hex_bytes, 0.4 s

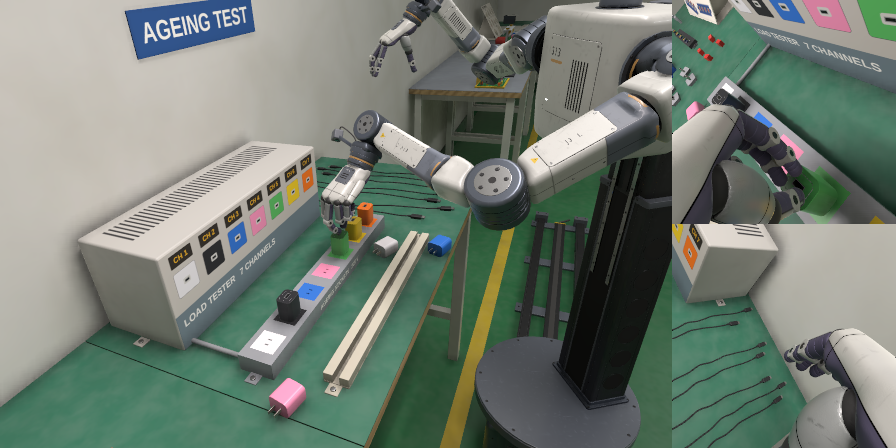R 154 264 1382, 0 100 0, -99 0 -16, 96, tips 15 -12 123, 21 106 124, 4 106 125, -13 107 122, -28 104 102. L -27 498 893, -1 100 1, 73 0 68, 8, tips 15 -36 125, 24 -58 125, 6 -58 125, -10 -40 66, -21 -39 60. Base. Camera 608, -3 49 87, 100 7 0

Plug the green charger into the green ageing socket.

8008008008008008000008008008008008008008008008008008008008008008007FD8048DA7F47DB810EB7800800800800800800800800800800800800800800800800800800
